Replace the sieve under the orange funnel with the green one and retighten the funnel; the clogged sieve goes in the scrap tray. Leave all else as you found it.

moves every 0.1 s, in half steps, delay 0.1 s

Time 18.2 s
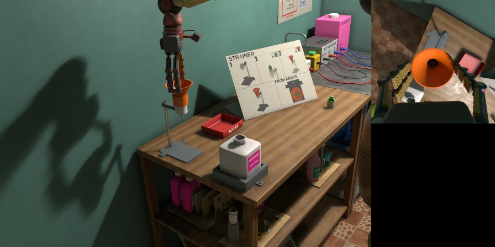C527 R483617566500600500494500600097e583529535

R505496499498390499500
R504496500498390499500
R504496500498392499500
R506496501498392499500
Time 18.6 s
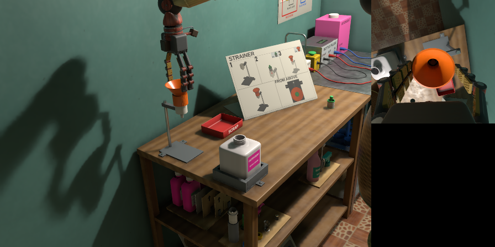C527 R483617566500600500422500562097e583529535

R506496501498390499500
R506496501501390498500
R506496501501392498500
R504496500501392498500
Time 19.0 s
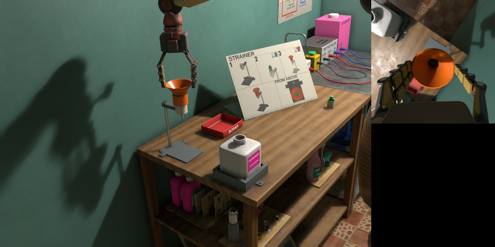C527 R483617565499600500401499484097e584529535

R506496501499392497500
R506496501499390497500
R506496501501398498514
R504496500500438500500
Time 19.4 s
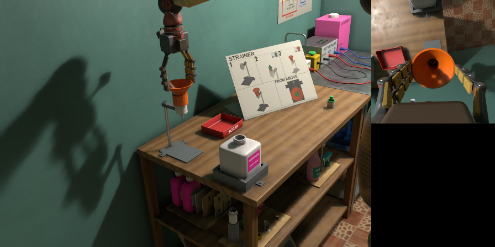C527 R483617565500600500444500417097e584529536

R504496500500478500500
hold
R504496500
hold
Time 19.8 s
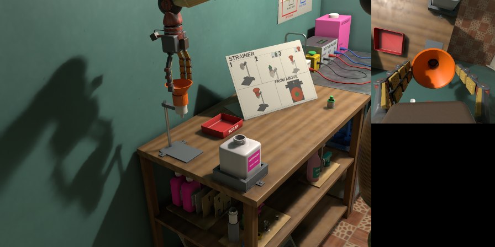C527 R484617566500600500453500412111e583529536

R503496499500510500500
R503496499500548500500
R504496500502588501500
R504496500502606501500
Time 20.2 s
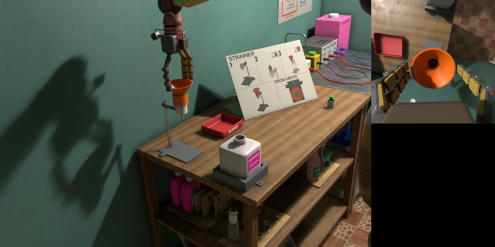C527 R483617566500600500432500426111e583529535

R504494500500608500500
R503496499500610500500
R503498499500610500500
R504496500500608500500
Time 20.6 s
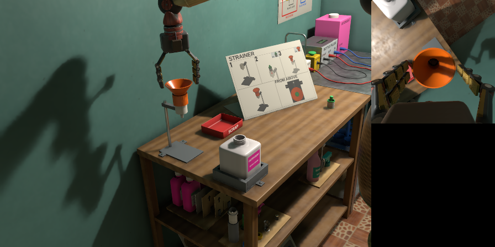C527 R483617566500600500400500501111e583529535

R504496500500608500500
R504496500500610500500
R504496500501610498500
R504496500501608498500
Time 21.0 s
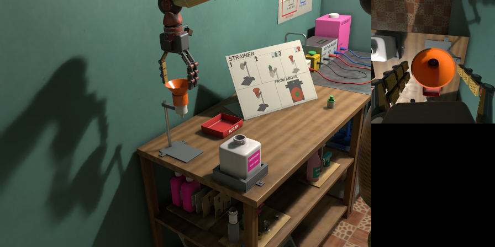C527 R483617566500600500434500575111e583529536

R503496499502608501500
R504496500502608501500
R505494499500608500500
R504496500500610500500
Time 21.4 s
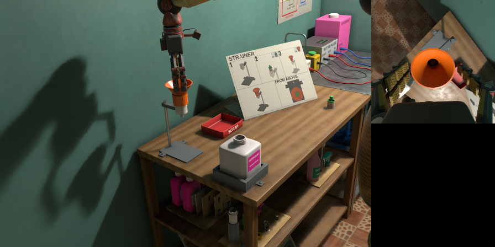C527 R483617566500600500511500599111e583529535

R504496500502610501500
R504496500502608501500
R505494499500608500500
R504496500500608500500
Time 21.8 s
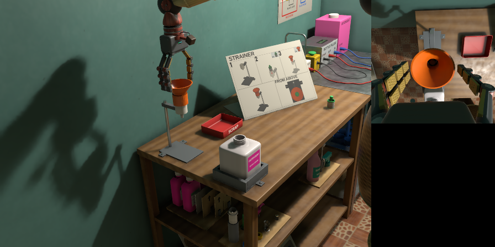C527 R483617565501600500587499549111e583529535

R504498500500608500500
R503496499501610503500
R503494499502610501500
R505494499500608500500
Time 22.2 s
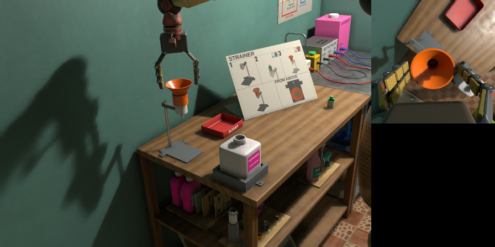C527 R483617566500600500598500478112e583529535

R504498500500608500500
R504496500502608501500
R504496500502608501500
R504496498499608502500
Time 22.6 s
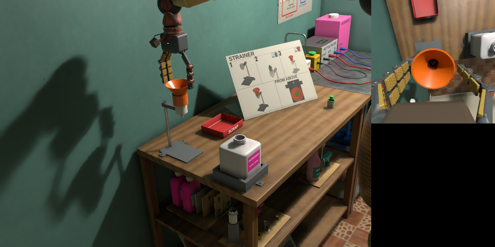C527 R483617566500600500540500409111e583529535

R503496499499602502500
R504496500500564500500
hold
hold
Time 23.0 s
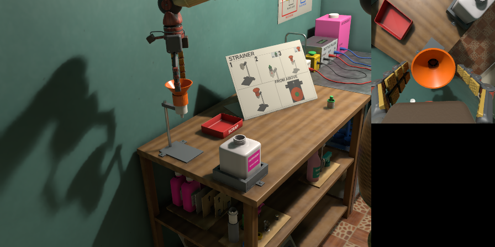C527 R483617566500600500492500400111e583529536

R503496499502498501479
hold
R504496500500500500500
hold
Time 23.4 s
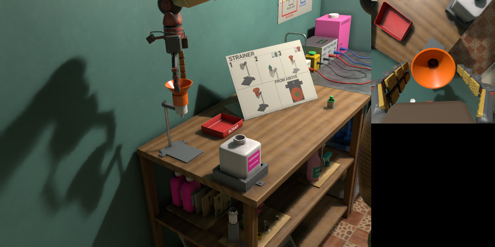C527 R483617565500600500493500400111e583529535

R504496500
hold
hold
hold
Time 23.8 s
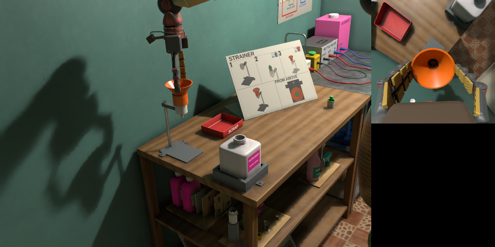C527 R483617565500600500492500400098e583529535

hold
hold
R504496500500454500500
R504496500500406500500
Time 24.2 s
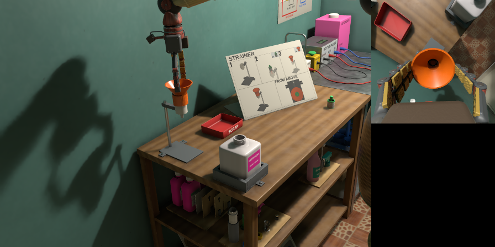C527 R483617565500600500517500401098e583529535

R504496500500390500500
R504496500499392502500
R504496500497392501500
R504496500498390499500
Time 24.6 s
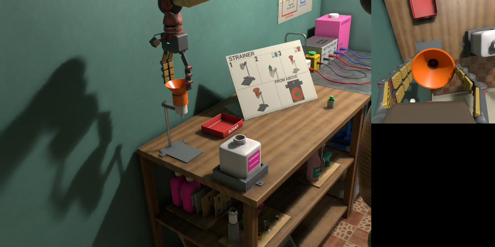C527 R483617566500600500578500438098e583529535

R504496500498390499500
R504496500498392499500
R504496500498392499500
R504496500500390500500
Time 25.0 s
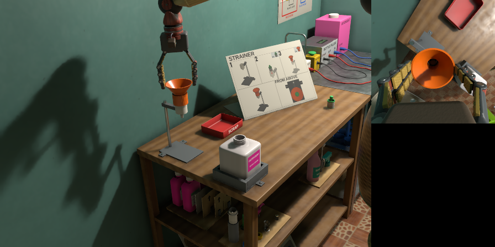C527 R483616566500600500599500516098e584529536

R504496500500390500500
R504496500501392498500
R504496500500392500500
R504496500500390500500
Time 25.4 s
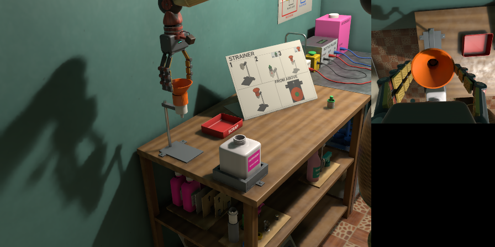C527 R483616566499600500554500584098e584529536

R504496500501390498500
R504496500501392498500
R504496500500392500500
R504496500500390500500
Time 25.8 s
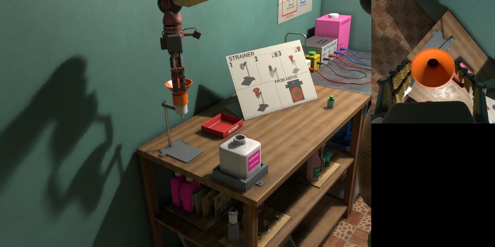C527 R483616566500600500474500596098e583529536

R504496500500390500500
R504496500500392500500
R504496500500392500500
R504496500500390500500
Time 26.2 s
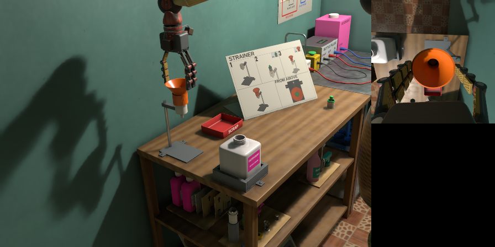C527 R483616565500600500411500545098e583529535

R504496500500390500500
R504496500500392500500
R504496500500392500500
R504496500500390500500
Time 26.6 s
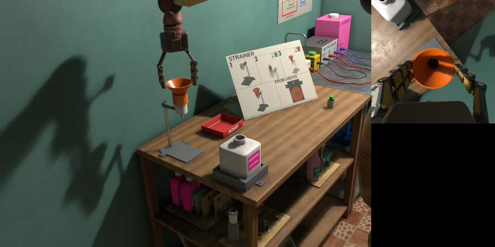C527 R483616565500600500407500464098e583529535

R504496500500390500500
R504496500500400500513
R504496500500438500500
R504496500500478500500
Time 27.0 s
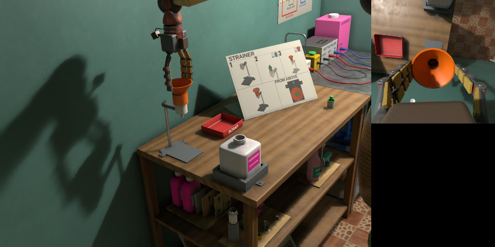C527 R483616565500600500451500413098e583529536

hold
R504496500
hold
R504496500500508500500
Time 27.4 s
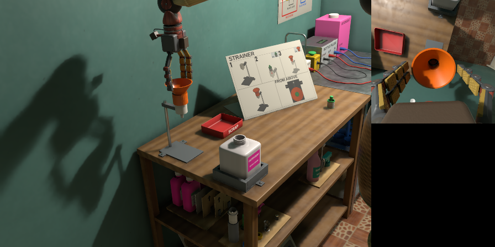C527 R483616566500600500452500412111e583529536

R503496499500546500500
R503496499502588501500
R504496500502608501500
R505494499500610500500
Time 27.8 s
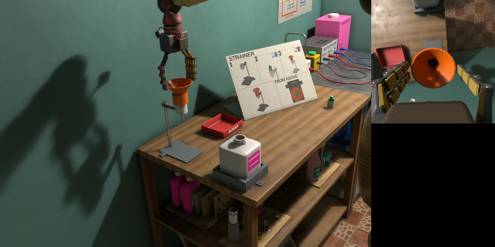C527 R483616566500600500413500451111e583529535

R504496500500608500500
R504496500502608501500
R504498500502610501500
R503496499500602500500
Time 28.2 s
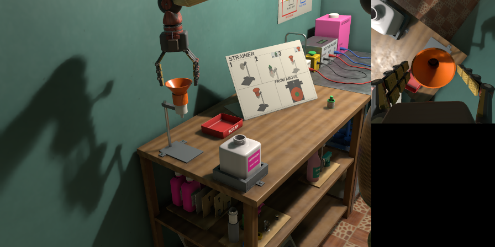C527 R483616566500600500405500532111e584529535

R504496500500562500500
R504496500500520500500
hold
R504496500500500500479
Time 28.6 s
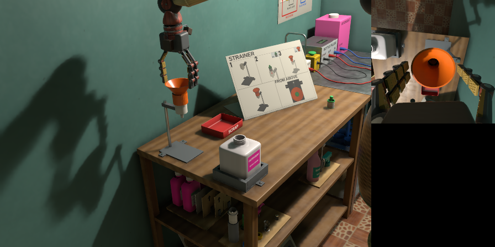C527 R483616566500600500418500557111e583529535

hold
hold
hold
hold
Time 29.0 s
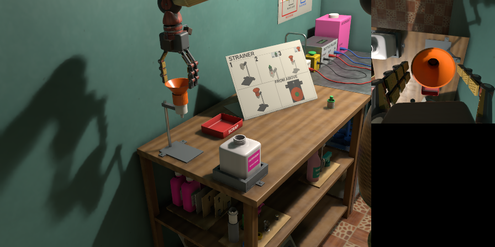C527 R483616566500600500418500557110e583529535

hold
hold
hold
hold
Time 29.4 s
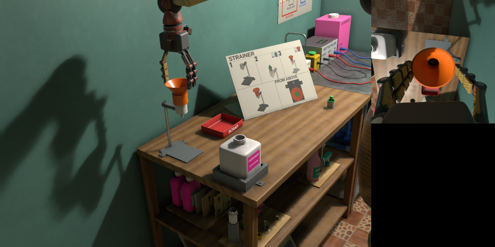C527 R483616566500600500418500557097e583529535

hold
R503496499500492500504
R503496499500452500500
R503496499499412502500
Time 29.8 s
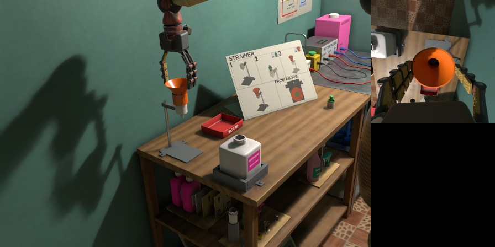C527 R483616566500600500406500535097e583529535

R503496499499394502500
R504496498500392500500
R505496499500390500500
R505496499500390500500
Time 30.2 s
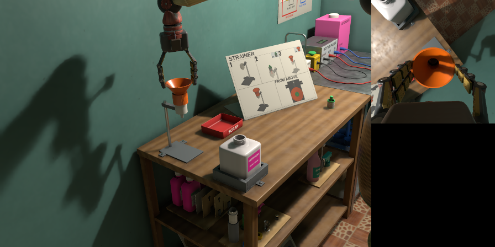C527 R483616566500600500407500463097e583529535

R505496499500392500500
R505494499500400500500
R504490500500438500500
R504486500498478499500
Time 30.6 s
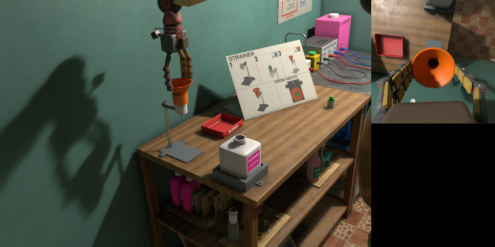C527 R483615566500600501451501413097e583529535

R504488500
hold
hold
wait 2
R507494500
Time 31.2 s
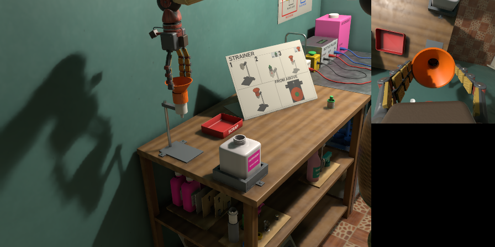C527 R483614566501600500452500412097e583529535

hold
R504494500
hold
hold
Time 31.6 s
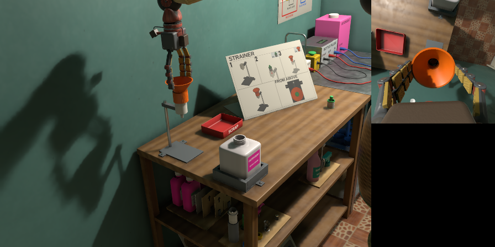C527 R483614566501600500452500412097e583529535

R504468500
R509440501499504502500
R526436504501514503500
R550458506500528500500
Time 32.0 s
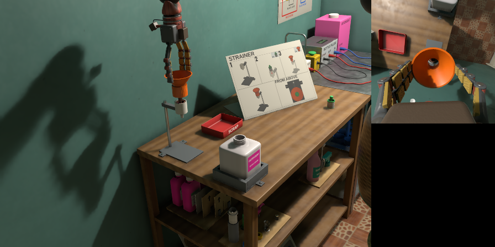C527 R485606566500600500448500415097e587524535

R576496512500546500500
R594536518500558500500
R598564518499564497500
R591574514499566497500
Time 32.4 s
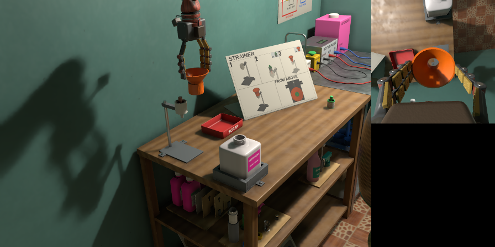C527 R504612569499600500418499443097e599512535

R581588513501568498500
R572596512501568498500
R559602509501568498500
R547608507500568500500
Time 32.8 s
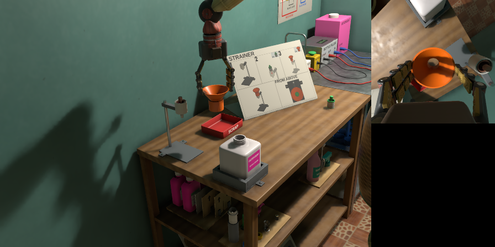C527 R520637572500600500400500498097e603512537

R536614505502568501500
R526614504502564501500
R518602501500552500500
R512586500500536500500
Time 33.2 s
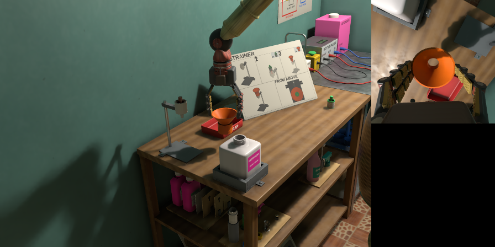C527 R524661572501600499409501541097e597522541

R507560500502518501500
R503540499
R503524499
R503516499
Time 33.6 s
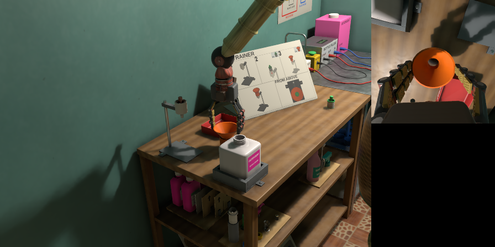C527 R524671572500600500411500545097e594528542

R502506501
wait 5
R503498499
hold
hold
R503498499500502500517
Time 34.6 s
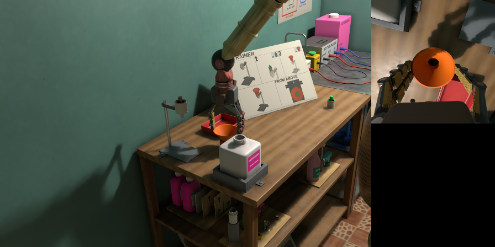C527 R524671572500600500411500545097e593529543

hold
hold
hold
hold
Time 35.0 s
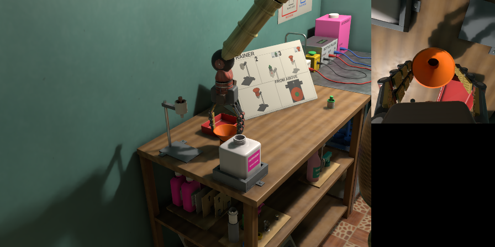C527 R524672572501600500411500546099e593529543

hold
hold
hold
R502484501
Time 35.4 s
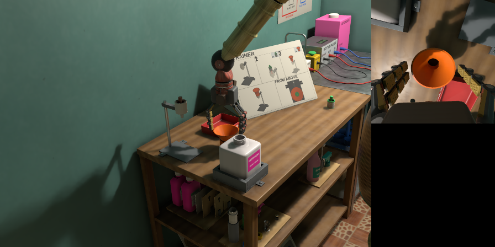C527 R524672572500600500411500546114e593529543

R502460501
R497430501500514500460
R489406498500536500460
R479394497500554500460
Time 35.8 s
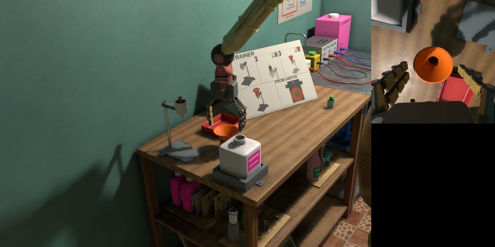C527 R523661572500600500415500553114e597522541

R465394493500564500500
R449402491500568500500
R439408490500568500460
R430414489500568500460
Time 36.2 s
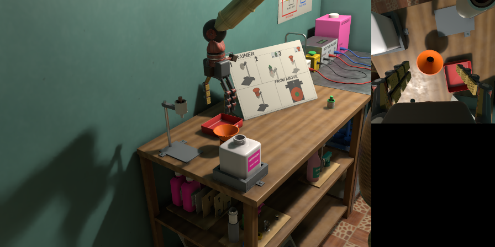C527 R514640571500600500450500587099e598516537

R424420488500568500460
R420428486500566500460
R420432486500564500460
R425444486500556500468
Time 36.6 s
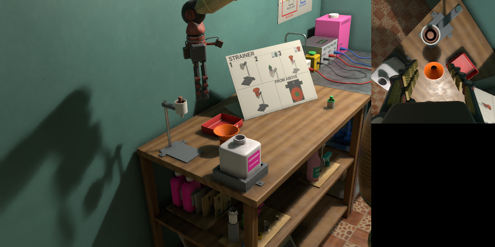C527 R497623568501600500499500600063e590521536

R435460488499544502500
R454484492499530502500
R477506496501514503500
R495516497
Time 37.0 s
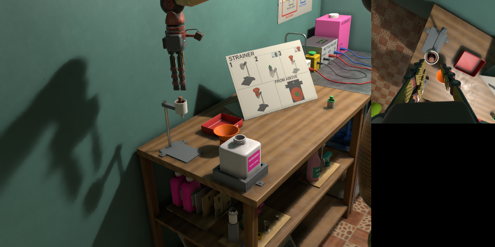C527 R484617566501600500528500596036e583529536

hold
hold
hold
hold
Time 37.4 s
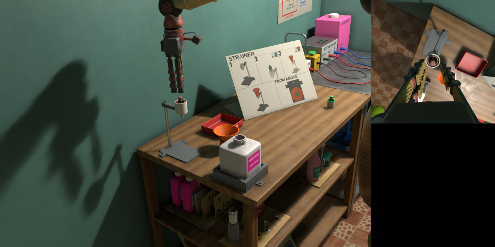C527 R484619566500600500529500596036e583529535

R503514499
R501528498
R503532499
R503524499
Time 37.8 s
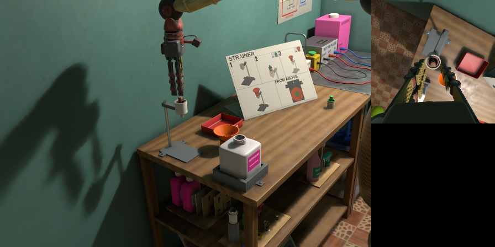C527 R483624565500600500529500596036e582532536

R504516500
R504512500
R504506500
hold
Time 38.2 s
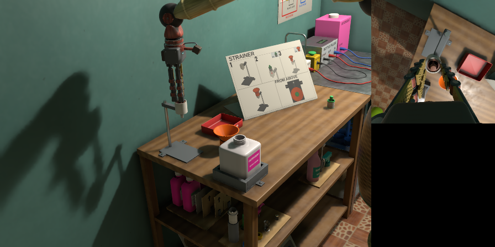C527 R483628565500600500528500596036e582533536

hold
R505496499500500500464
hold
hold
hold
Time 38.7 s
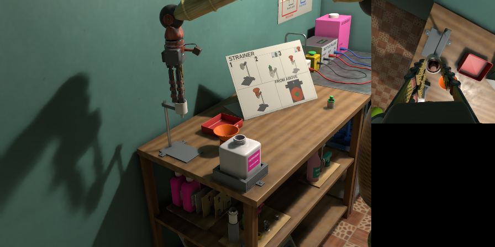C527 R483628565500600500529500596031e582533536

hold
hold
hold
hold
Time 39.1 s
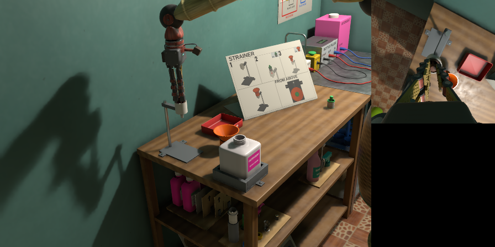C527 R483628565500600500528500596013e582533536

hold
hold
hold
hold
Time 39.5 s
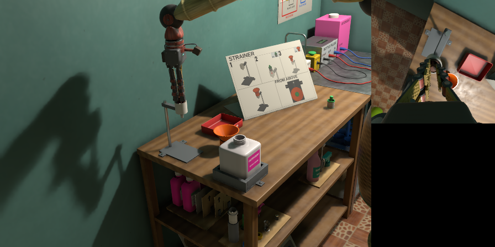C527 R483628565500600500528500596012e582533536

R503472499
R502446501
R503426502
R507426504
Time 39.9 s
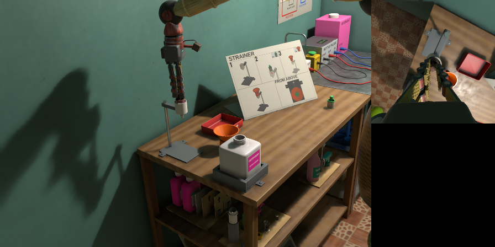C527 R483619566500600500528500596012e583530535

R519438518500504500500
R535460539498506499500
R554494562498508499500
R569526580500512500500
